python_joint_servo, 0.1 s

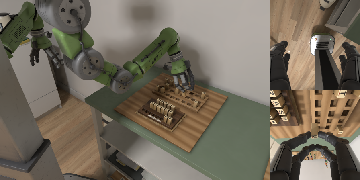R joints 36 10 24 79 102 132 111, 397 -570 122, -19 -45 -87, 91 -42 1, 12, tips 19 -14 146, 18 14 146, -18 6 146, -18 -6 146. L joints -10 -55 93 80 107 162 -153, 359 147 192, 0 0 -100, 0 -100 0, 126, tips 18 74 147, 18 -74 147, -18 -74 147, -18 74 147. Torso joints 795. Base. Camera -405 -518 665, 79 21 -58, 24 -97 -2
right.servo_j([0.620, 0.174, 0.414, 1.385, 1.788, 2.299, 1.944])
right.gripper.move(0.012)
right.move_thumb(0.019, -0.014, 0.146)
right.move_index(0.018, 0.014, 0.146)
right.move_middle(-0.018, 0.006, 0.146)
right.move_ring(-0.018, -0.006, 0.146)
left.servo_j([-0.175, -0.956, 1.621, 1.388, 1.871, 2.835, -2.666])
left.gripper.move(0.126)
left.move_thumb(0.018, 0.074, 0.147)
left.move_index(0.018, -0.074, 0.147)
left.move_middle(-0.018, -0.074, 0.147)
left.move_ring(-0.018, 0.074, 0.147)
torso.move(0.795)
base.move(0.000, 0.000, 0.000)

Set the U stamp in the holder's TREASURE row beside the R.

right.servo_j([0.617, -0.004, 0.493, 1.530, 1.713, 2.390, 1.860])
right.gripper.move(0.000)
right.move_thumb(0.019, -0.009, 0.144)
right.move_index(0.018, 0.006, 0.144)
right.move_middle(-0.018, -0.002, 0.143)
right.move_ring(-0.018, 0.002, 0.143)
left.servo_j([-0.175, -0.954, 1.620, 1.389, 1.872, 2.835, -2.666])
